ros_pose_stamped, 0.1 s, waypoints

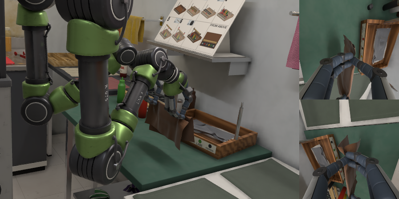R 485 -41 178, 34 2 -94, -94 -5 -34, 0, tips 0 -8 141, 12 1 144, -12 3 144. L 477 119 179, 34 2 -94, 94 5 34, 0, tips 0 11 142, 12 1 143, -12 1 145. Base. Camera -189 -855 532, 53 80 -28, 84 -53 10
right_pose: {position: {x: 0.4855, y: -0.0406, z: 0.1777}, orientation: {x: -0.714, y: 0.679, z: -0.118, w: 0.124}}
right_gripper: {position: 0.0000}
right_thumb: {thumb_x: 0.0000, thumb_y: -0.0079, thumb_z: 0.1413}
right_index: {index_x: 0.0115, index_y: 0.0009, index_z: 0.1442}
right_middle: {middle_x: -0.0115, middle_y: 0.0030, middle_z: 0.1436}
left_pose: {position: {x: 0.4770, y: 0.1192, z: 0.1786}, orientation: {x: 0.678, y: 0.715, z: 0.127, w: 0.118}}
left_gripper: {position: 0.0000}
left_thumb: {thumb_x: 0.0000, thumb_y: 0.0113, thumb_z: 0.1421}
left_index: {index_x: 0.0115, index_y: 0.0009, index_z: 0.1429}
left_middle: {middle_x: -0.0115, middle_y: 0.0005, middle_z: 0.1450}
base: {forward: 0.0000, left: 0.0000, turn_left: 0.000}

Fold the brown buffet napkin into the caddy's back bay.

right_pose: {position: {x: 0.5299, y: -0.0214, z: 0.1873}, orientation: {x: -0.731, y: 0.644, z: -0.164, w: 0.155}}
right_thumb: {thumb_x: 0.0000, thumb_y: 0.0057, thumb_z: 0.1346}
right_index: {index_x: 0.0115, index_y: -0.0123, index_z: 0.1370}
right_middle: {middle_x: -0.0115, middle_y: -0.0074, middle_z: 0.1382}
left_pose: {position: {x: 0.5115, y: 0.1353, z: 0.1880}, orientation: {x: 0.663, y: 0.722, z: 0.154, w: 0.123}}
left_thumb: {thumb_x: 0.0000, thumb_y: -0.0030, thumb_z: 0.1348}
left_index: {index_x: 0.0115, index_y: 0.0100, index_z: 0.1379}
left_middle: {middle_x: -0.0115, middle_y: 0.0166, middle_z: 0.1365}
